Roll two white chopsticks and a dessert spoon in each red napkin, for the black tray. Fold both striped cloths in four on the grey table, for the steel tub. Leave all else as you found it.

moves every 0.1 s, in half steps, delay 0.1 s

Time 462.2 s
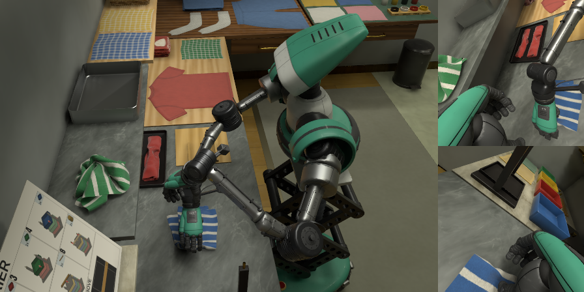C542 R485795450500600501506501400037t515521624i521573626m504573625r487573622l473576609e513737553 L479730442508599493576490436045t515483624i521423625m504423625r487423622l472421610e560727403

R500478544498524500500m500501500
R501480554500528500500
R501480556500530500500
R503480554500530500500
R503482554502530500500t500499500l500501500
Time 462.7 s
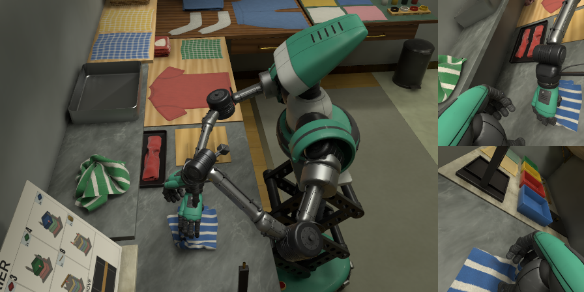C542 R485789461500600499485499401038t515520624i521573626m504574625r487574622l473576609e507733568 L479730442508599493576490436045t515483624i521423625m504423625r487423622l472421610e559727403

R501482554502530500500e492486547
R501482552500530500500
R501482554500528498500
R501482554502528498500i500501500r500501500
R501482554502530500500
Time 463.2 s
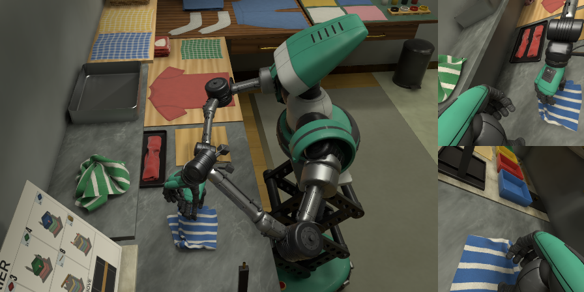C542 R484784475500600499459499409039t515520624i521573626m504574625r487574622l473577609e505730583 L479730442508599493576490436045t515483624i521423625m504423625r487423622l472421610e560727403

R501482552502530500500
R503490556502532500500
R505498558502534500500e507498537
R507504560500534500500e507500537
R507502560500534500500
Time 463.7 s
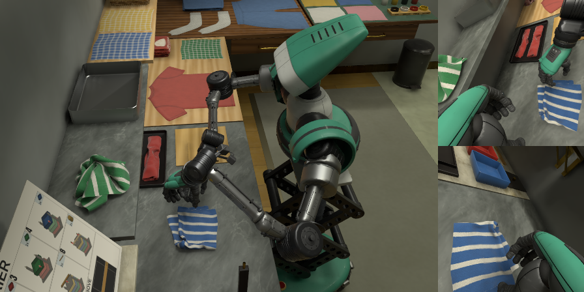C542 R484780491499600500432499427040t515520624i521574626m504574625r487575622l473577609e507729597 L479730442508599493576490436045t515483624i521423625m504423625r487423622l472421610e560727403

R507504560502534498500
R505500558502534500500
R507502558502534500500
R509502555502532500500
R505502536502520500500
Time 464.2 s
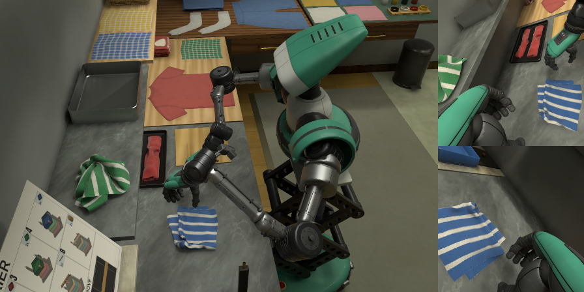C542 R485780505500600499414499450040t515520624i521574626m504574625r487575622l473577609e509731605 L479730442508599493576490436045t515483624i521423625m504423625r487423622l472421610e559727403

R503502512500508500500
hold
hold
hold
hold
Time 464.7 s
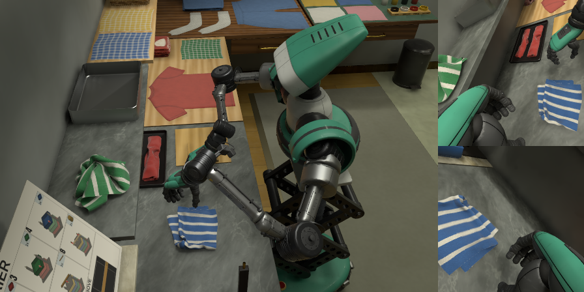C542 R485780510500600500409500458040t515520624i521574626m504574625r487575622l473577609e510731608 L479730441508599493576490436045t515483624i521423625m504423625r487423622l472421610e559727403

hold
R504500500
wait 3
R493510491502514500500i500499500r500499500
R480518482502528498500t500501500l500499500
R476522478500534498500m500499500e487510449
R474520478500534500500i500499500m500499500r500499500
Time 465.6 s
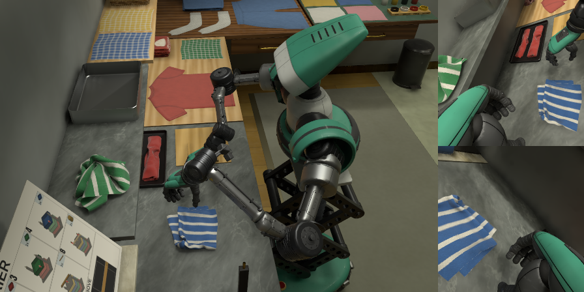C542 R482782507501600500405501470039t515520624i521574626m504574625r487574622l473576609e508733600 L479730442508599493576489436045t515483624i521423625m504423625r487423622l472421610e559727403

R476518480500534500500l500499500
R476520480500534500500i500499500r500499500l500499500
R476520480500532500500t501505500i500497500m500499500
R476520480500532500500t500502500i500499500r500499500l500499500
R476520480500534500500t500503500i500497500m500499500r500499500
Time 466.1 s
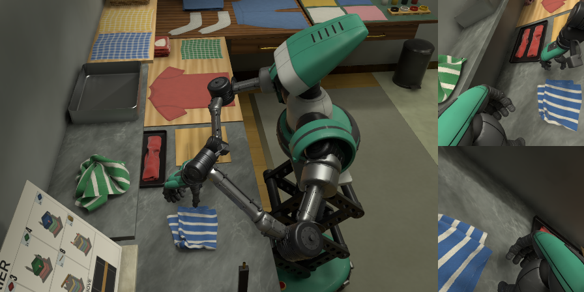C542 R476787502501600500400501498036t515521624i521572626m504573625r487573621l473575609e507736590 L479730442508599493576489436045t515483624i521423625m504423625r487423622l472421610e560727403

R474518478500534500500t500499500i500499500r500499500l500498500
R476518478500534500500m500499500r500499500l500499500
R476520478500534500500t500499500m500499500r500499500l500499500
R476520480500532498500t500501500m500499500r500499500
R478520482500530498500t500501500m500499500e508498439
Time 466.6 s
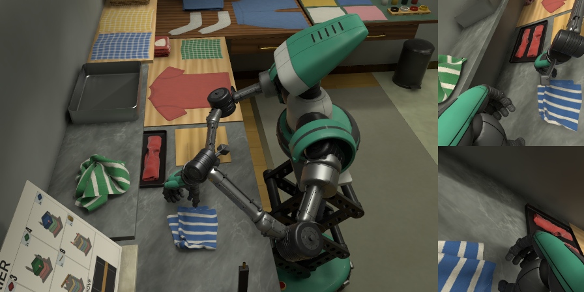C542 R468792496502600499404502529033t515522624i521570626m504571625r488572621l473574609e508739575 L479730442508599493576489436045t515483624i521423625m504423625r487423622l472421610e560727403

R487524489500520500500
R498528496
R502532502
R504530502
R504520502
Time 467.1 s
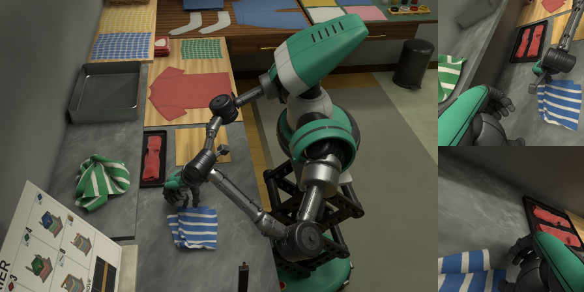C542 R465798493503600499410503543032t515523624i521570626m504570625r488571621l473573609e510741567 L479730441508599493576490436045t515483624i521423625m504423625r487423622l472421610e560727403

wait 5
R502500502
hold
hold
hold
R504510500
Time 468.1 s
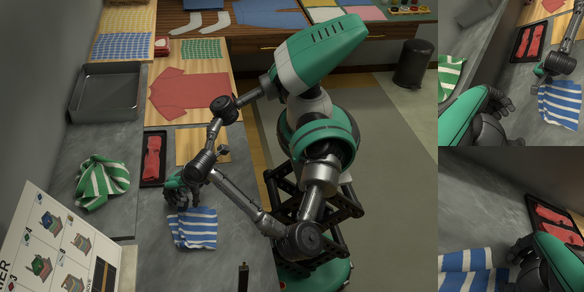C542 R465801494503600499409503542032t515523624i521570626m504570625r488571621l473573609e510742567 L479730442508599493576490436045t515483624i521423625m504423625r487423622l472421610e560727403

R504520498
R504516498
hold
R502500502
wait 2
R502504502
R504506502
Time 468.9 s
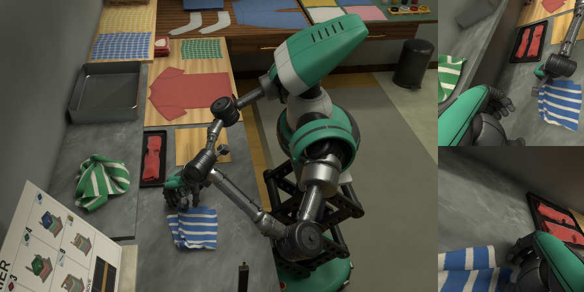C542 R465803493503600499409503542032t515523624i521570626m504570625r488571621l473573609e511743566 L479730442508599493576490436045t515483624i521423625m504423625r487423622l472421610e560727403

R504508502
R504508502
R504508502
hold
R502508502
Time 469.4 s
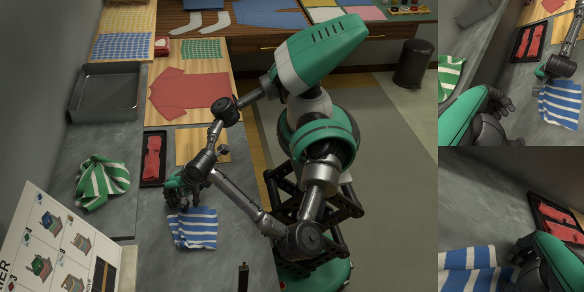C542 R465804493503600499409503542031t515524624i521570626m504570625r488571621l473573609e511743566 L479730442508599493576490436045t515483624i521423625m504423625r487423622l472421610e560727403

hold
Rt500499501
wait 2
Rt501502500i500498500m500499500r500495500l500495500
R506508501t500501500m500498500r500498500l500498500
Rm500500501r500496500l500496500
R506506501t501506499i500497499m500499500r500496500l500495500
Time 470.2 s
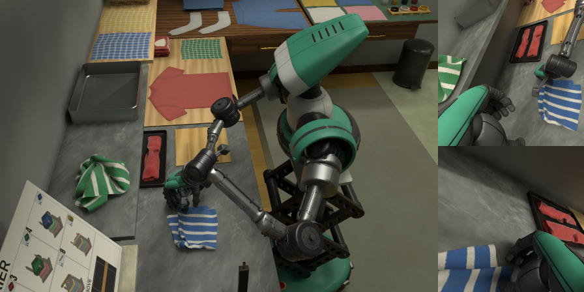C542 R465804493503600498409503542029t515525624i521568626m504569625r488568621l473571609e511743566 L479730442508599493576490436045t515483624i521423625m504423625r487423622l472421610e560727403

R508506501t500502500i500497500m500498500r500498500l500498500
Rt500502500i500498500r500496500l500496500
R506506499t501505499i500497499m500498499r500497500l500497500
R506506499t500502500i500498500m500496500r500499500l500499500
R508506501t500502500i500498500m500499500r500497500l500497500
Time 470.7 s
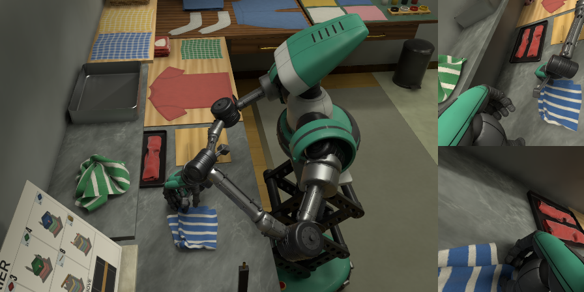C542 R466804492503600499409503542021t515529624i521564625m504567625r488563621l473565609e511744566 L479730442508599493576490436045t515483624i521423625m504423625r487423622l472421610e560727403

R508506501t500499501i500500501m500499501r500499500l500499500
Rt500502501i500496500m500495500r500498500l500498500
R506508499t500502501
R506508499t500502499i500497499m500498499r500496500l500496500
Rt501509498i500494499m500498499r500495500l500495500
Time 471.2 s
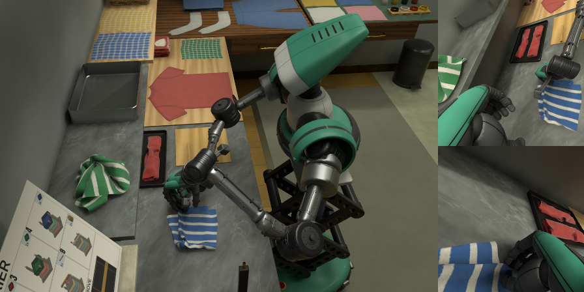C542 R467804492503600499409503542013t515533624i521561625m504561625r488561621l473563609e512744566 L479730442508599493576490436045t515483624i521423625m504423625r487423622l472421610e560727403

Rt501512496i500493498m500497499r500495500l500495500
Rt501512497
Rt501507498
Rt501503499r500499500l500499500
Rt501501500i499498500r500499500l500499500
Rt501499501i499499500
Rt501500500r500499500
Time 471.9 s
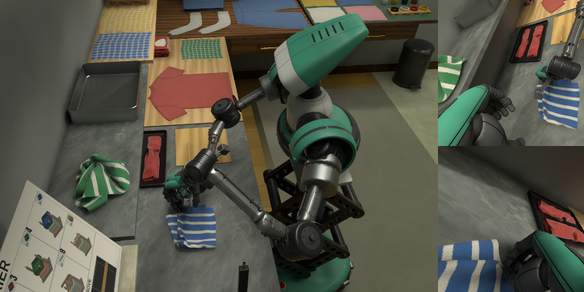C542 R467805492502600499409503542002t515541622i521557625m504559624r488555622l473557609e512744566 L479730442508599493576490436045t515483624i521423625m504423625r487423622l472421610e560727403

Rt501505499i500495499m500498500r500499500l500499500
R504506502t501508498i500494498
Rr500499500
Rt502508497i499493497m500497499r500498500l500498500
hold
Ri500493498
Ri500493498
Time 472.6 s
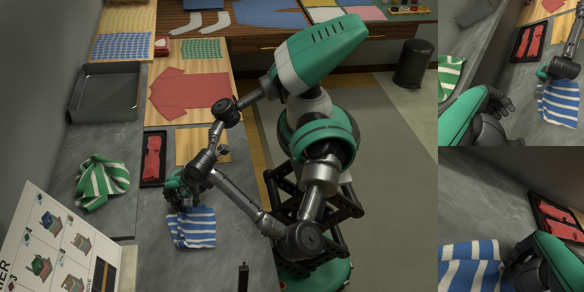C542 R467805492502600499409503542000t514543622i521556625m504556624r488552622l473554609e512744566 L479730442508599493576490436045t515483624i521423625m504423625r487423622l472421610e560727403

Rt502507498
hold
R504502502
R504496500
R502488500t502508497r500499500l500499500
R502480498
R500478500
R500478498
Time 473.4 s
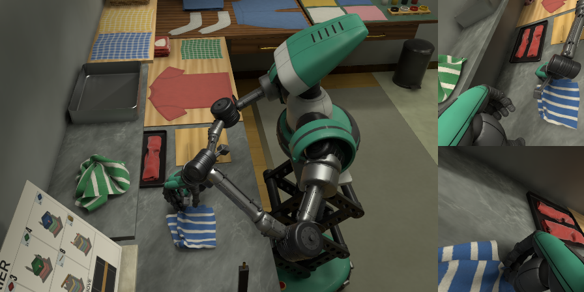C542 R467802492503600499409503542000t515543622i521556625m504556624r488552622l473554609e511743566 L479730442508599493576490436045t515483624i521423625m504423625r487423622l472421610e560727403

R500480496500498500500
R493486493500492500500
R485492489500488500500
R481494486500484502500
R483494486500484502500
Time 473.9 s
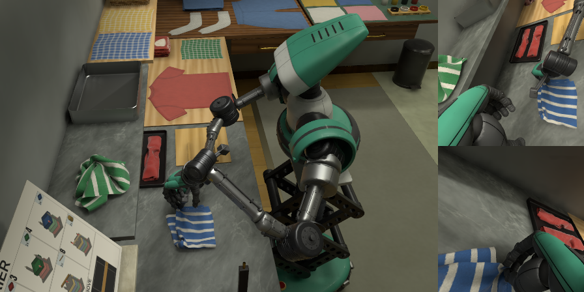C542 R465798490503600499408503538000t515543622i521556625m504556624r488551622l473553609e510741565 L479730442508599493576490436045t515483624i521423625m504423625r487423622l472421610e560727403

R483494486500484500500
R483494488500486500500
hold
R500500500
hold
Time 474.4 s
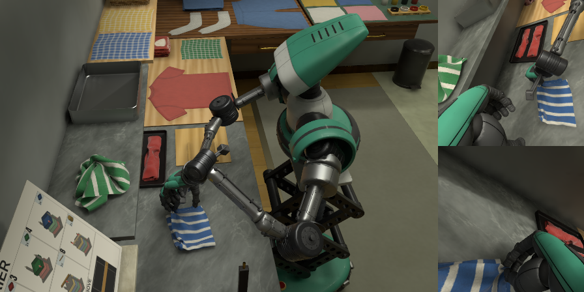C542 R460796486502600500404502526000t515543622i521556625m504556624r488551622l473553609e510739563 L479730441508599493576490436045t515483624i521423625m504423625r487423622l472421610e560727403

hold
R502508500
R502518500500498500500
R502522500
R502520502
R502520500
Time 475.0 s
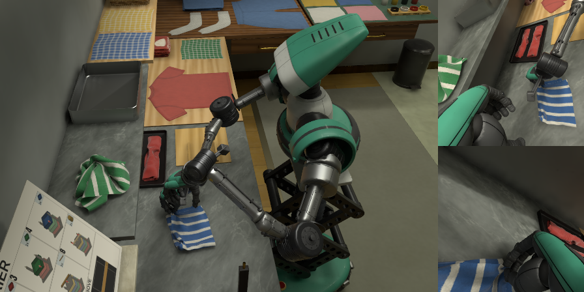C542 R459799486502600500403502525000t515543622i521556625m504556624r488551622l473553609e511740563 L479730442508599493576490436045t515483624i521423625m504423625r487423622l472421610e560727403

R502518500
R502512500
hold
hold
hold
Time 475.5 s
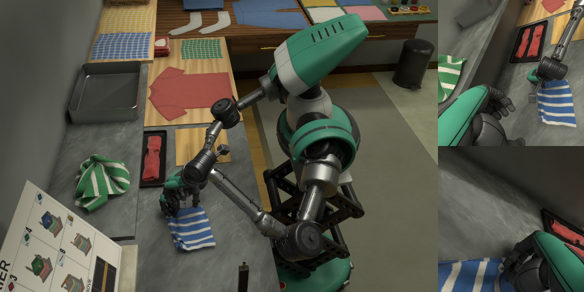C542 R459803486502600500403502525000t515543622i521556625m504556624r488551622l473553609e511741562 L479730442508599493576490436045t515483624i521423625m504423625r487423622l472421610e560727403

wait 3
R500500502t502506498r500501500l499501500
R496498504t501500500i500498499m500501500r500504500l499504500
R494496505t501491502i500505500m500506501r500508500l501506500
R494496505i500504500m500504501r500508500l499508500
R494498505t500485502i500511501m500508501r500511500l500508500
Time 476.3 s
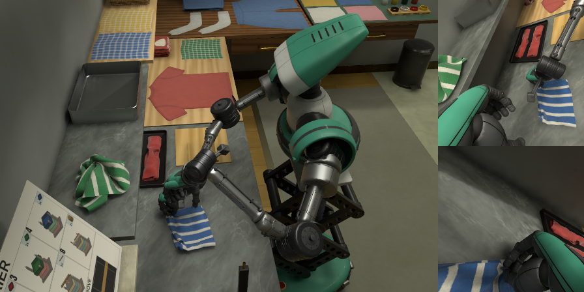C542 R458802486502600500403502525007t515537624i521559625m504560625r488558621l473559609e511741562 L479730442508599493576490436045t515483624i521423625m504423625r487423622l472421610e560727403

R496498504t500494501i500504501m500502501r500505500
R496498504t500492500i500507500m500507500r500508500l500508500
R496496504t500492500i500507500m500508500r500508500l500510500
R498498502
hold
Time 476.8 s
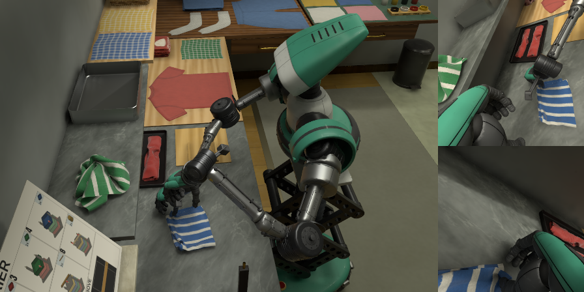C542 R456801487502600500403502525028t515525624i521569625m504569625r488569621l472571609e511741562 L479730442508599493576490436045t515483624i521423625m504423625r487423622l472421610e560727403

hold
hold
hold
R504492502e497490490
R506482501
R506478503
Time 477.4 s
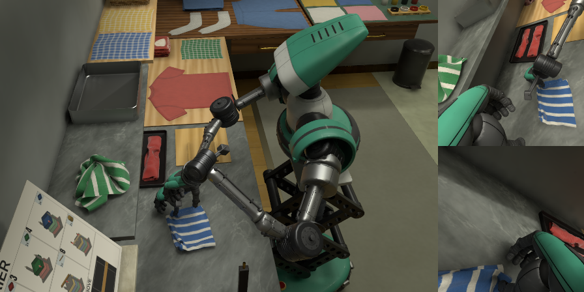C542 R456800487502600500403502525034t515522624i521571626m504571625r488572621l472574609e511740562 L479730442508599493576489436045t515483624i521423625m504423625r487423622l472421610e560727403

R506478501
R508478501
R508478501500498500500
R508476497500488500500
R507472493500476500500
